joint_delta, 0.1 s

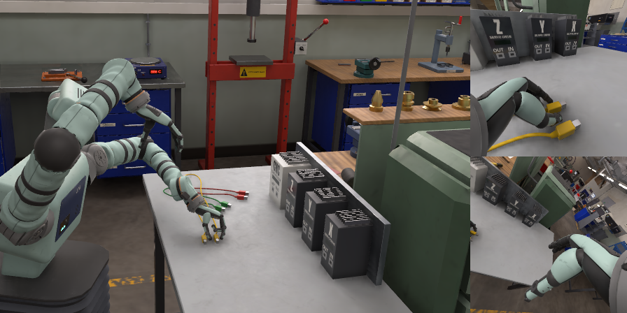R joints 153 60 -79 100 -112 120 -146, 401 -60 415, 0 0 -100, 100 0 0, 81, tips 13 -10 103, 18 89 104, 3 90 105. L joints 39 81 -43 126 44 -43 122, 515 218 12, 21 -65 -72, -95 -31 0, 14, tips 13 -21 105, 13 -57 105, 5 -36 62. Torso joints 174. Base. Camera 719 -1381 914, -9 93 -36, 99 11 4

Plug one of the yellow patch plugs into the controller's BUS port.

L500500500500500500500491t500494500i500505500m500500500 B500500500
